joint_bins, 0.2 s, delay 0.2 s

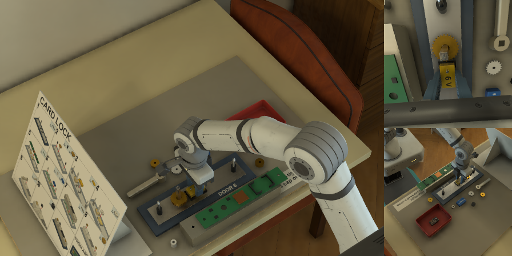R joints -24 27 101 0 52 -73, 545 215 838, -1 0 -100, 99 13 -1, 25. Torso joints 353. Camera -289 591 2261, 56 -25 -79, -45 -89 -3

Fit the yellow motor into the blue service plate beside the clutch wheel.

128 129 129 128 126 128 39 128
